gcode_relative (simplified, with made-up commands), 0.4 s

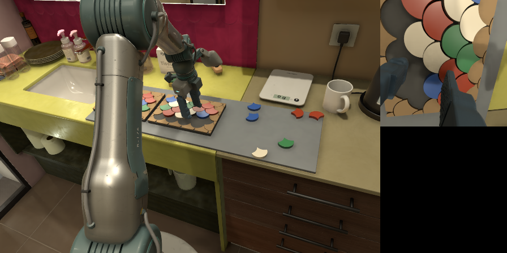R 640 129 882, 18 -5 -98, 96 -23 18, 50. Base. Camera -75 -242 1500, 65 37 -67, 40 -91 -12

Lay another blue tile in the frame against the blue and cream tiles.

G91 G1 X41.7 Y-71.9 Z0.1 A0.1 B0.6 C38.9 S50.3
